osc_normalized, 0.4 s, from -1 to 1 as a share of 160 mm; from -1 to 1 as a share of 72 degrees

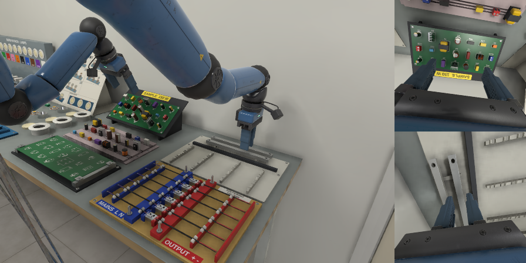R 677 -212 851, 0 0 -100, -100 -4 0, 26. L 551 239 985, 50 3 -87, -1 100 3, 94. Base. Camera -60 -505 1223, 76 51 -40, 58 -82 5

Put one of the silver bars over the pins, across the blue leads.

[-0.003, 0.008, -0.103, 0.000, 0.000, 0.000, 0.44, 0.000, 0.000, 0.000, 0.000, 0.000, 0.000, -1.00, 0.000, 0.000, 0.000]
